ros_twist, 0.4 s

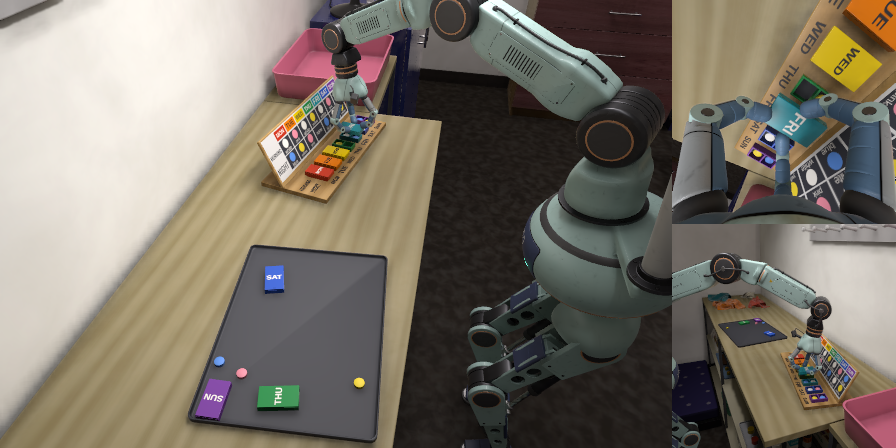R 520 -296 66, -19 7 -98, 97 -16 -20, 37, tips 0 -23 131, 25 13 133, -25 12 133. Base. Camera 305 907 741, 17 -75 -64, -98 -22 0

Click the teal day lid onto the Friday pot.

twist: {linear: {x: 0.014, y: -0.051, z: -0.044}, angular: {x: -0.01, y: -0.02, z: -0.02}}
gripper: {position: 0.022}
thumb: {thumb_x: 0.000, thumb_y: 0.000, thumb_z: 0.000}
index: {index_x: 0.000, index_y: 0.000, index_z: 0.000}
middle: {middle_x: 0.000, middle_y: 0.000, middle_z: 0.000}
cmd_vel: {linear: {x: 0.000, y: 0.000}, angular: {z: 0.000}}
